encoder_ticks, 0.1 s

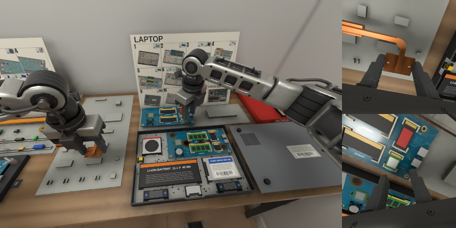R joints 71 27 -73 88 73 -97 19, 483 -113 60, 0 0 -100, 62 -78 0, 36. L joints 85 57 -91 127 -95 88 -110, 346 199 83, 0 0 -100, 1 -100 0, 48. Torso joints 367. Base. Head -6 46. Camera 120 -8 442, 69 -7 -72, -10 -100 0
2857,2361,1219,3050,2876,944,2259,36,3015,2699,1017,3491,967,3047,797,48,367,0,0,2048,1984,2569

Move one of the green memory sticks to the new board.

2864,2389,1197,3099,2893,955,2180,36,3015,2698,1017,3491,966,3048,798,42,367,0,0,2048,1985,2568
